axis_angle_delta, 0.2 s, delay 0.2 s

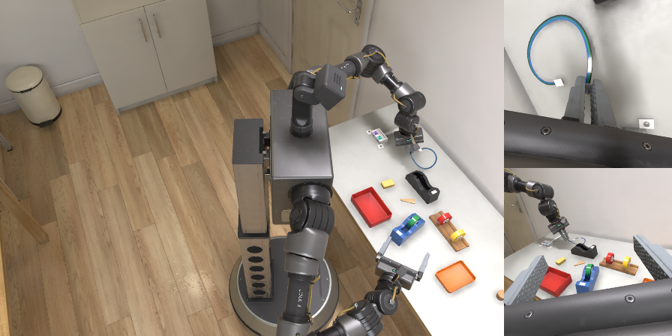R 377 -260 1107, 53 84 -7, 85 -52 10, 110. L 549 328 862, 28 4 -96, -96 5 -28, 9. Base. Camera -26 -902 2415, -5 59 -80, 100 2 -5

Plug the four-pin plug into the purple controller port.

right position: 0.0 0.0 0.0
left position: -6.6 3.1 1.0; rotation: 0.41 -0.05 -0.91 17.4; gripper: 0.4
base: 0.0 0.0 0.0
